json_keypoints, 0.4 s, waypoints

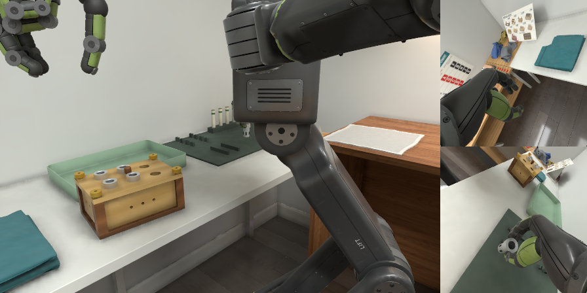R 160 -472 876, -1 0 -100, 48 88 -1, 27, tips 15 24 124, 24 66 125, 6 66 125, -10 42 56, -22 41 51. L 203 478 1178, 1 1 -100, -94 -34 -1, 34, tips 15 -22 125, 24 -71 125, 6 -71 125, -10 -40 66, -21 -39 59. Base. Camera -26 768 1192, 22 -92 -31, -97 -22 -3
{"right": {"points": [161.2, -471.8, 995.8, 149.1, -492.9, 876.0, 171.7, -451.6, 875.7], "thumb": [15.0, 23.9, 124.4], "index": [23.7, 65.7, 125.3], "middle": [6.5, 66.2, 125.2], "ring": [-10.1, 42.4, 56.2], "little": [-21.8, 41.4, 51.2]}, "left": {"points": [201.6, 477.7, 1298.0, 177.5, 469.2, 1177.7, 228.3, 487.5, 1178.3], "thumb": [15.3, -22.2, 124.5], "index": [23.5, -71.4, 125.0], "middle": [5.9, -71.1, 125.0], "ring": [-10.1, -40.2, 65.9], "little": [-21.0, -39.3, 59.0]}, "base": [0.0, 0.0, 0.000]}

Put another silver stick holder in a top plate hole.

{"right": {"points": [206.8, -390.6, 1018.1, 200.8, -405.9, 898.2, 211.7, -375.7, 898.1], "thumb": [15.9, 37.5, 121.4], "index": [22.8, 59.6, 123.9], "middle": [6.3, 60.9, 123.2], "ring": [-10.3, 42.5, 56.1], "little": [-21.4, 41.2, 51.1]}, "left": {"points": [201.1, 477.9, 1298.1, 177.2, 469.4, 1177.7, 227.6, 487.6, 1178.4], "thumb": [15.9, -22.7, 124.8], "index": [23.5, -71.6, 125.0], "middle": [5.7, -71.4, 124.6], "ring": [-10.2, -40.4, 65.6], "little": [-21.3, -39.3, 58.7]}, "base": [-0.1, 0.0, 0.000]}
